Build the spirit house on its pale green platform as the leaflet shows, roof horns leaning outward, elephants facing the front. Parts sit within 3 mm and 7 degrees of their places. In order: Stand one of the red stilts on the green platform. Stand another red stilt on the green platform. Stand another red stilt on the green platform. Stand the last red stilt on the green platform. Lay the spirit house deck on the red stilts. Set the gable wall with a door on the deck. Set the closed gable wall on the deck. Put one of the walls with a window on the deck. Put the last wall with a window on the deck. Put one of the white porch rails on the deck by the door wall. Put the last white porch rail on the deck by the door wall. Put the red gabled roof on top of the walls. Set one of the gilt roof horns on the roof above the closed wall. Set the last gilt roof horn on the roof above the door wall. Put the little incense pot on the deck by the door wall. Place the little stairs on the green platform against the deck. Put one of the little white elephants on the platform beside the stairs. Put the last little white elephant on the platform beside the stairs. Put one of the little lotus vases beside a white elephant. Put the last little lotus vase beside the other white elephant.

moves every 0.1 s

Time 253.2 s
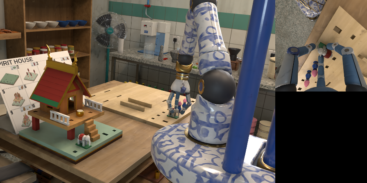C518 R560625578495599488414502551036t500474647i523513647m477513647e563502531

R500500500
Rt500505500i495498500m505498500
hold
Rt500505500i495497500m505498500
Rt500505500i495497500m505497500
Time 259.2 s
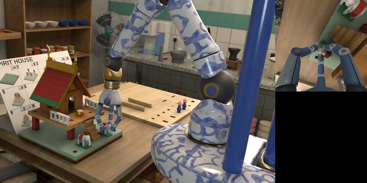C518 R485622514499599487417507555022t500481647i516509646m483509647e529495499

hold
Rt500504498i496497498m505497498
Rt500499500i499500500m501500500
R501499500i501501500m499500500
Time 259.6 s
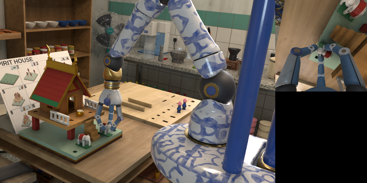C518 R485622514499599487417507555023t500480647i517509647m483510647e529495499

Rt500499500i501501500m498501500
Rt500498500i502501500m498501500
Rt500497500i502501500m497501500
Rt500495500i504502500m496502500
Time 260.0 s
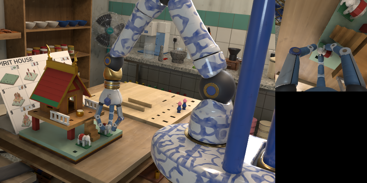C518 R485622514499599487417507555029t500477647i519511647m480511647e529494499

Ri504502500
Rm498502500
R500498500
R500489502
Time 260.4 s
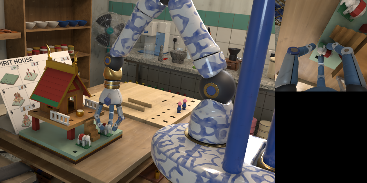C518 R485621514499599486417507555035t500474647i522513647m477513647e529494499

R502481505t500503500i498499500m503499500
R508481510t500504499i495497498m505497498
R515486517t500502500i498499500m502499500
R525489527t500501500
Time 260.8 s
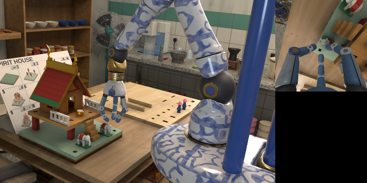C518 R489615518499599487417506555029t500477646i519511646m481511646e535491498

R533488536
R538488541501500500500
R539488544503499500500
R539489545504499499500
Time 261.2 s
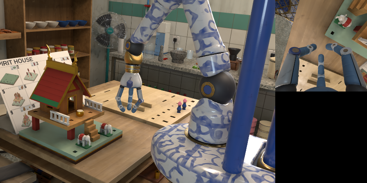C518 R505609537498599489416505554030t500477647i520511647m480512647e543489501

R538490545504498499500
R538493545505498500500
R539495545505497500500
R540497544505497499500
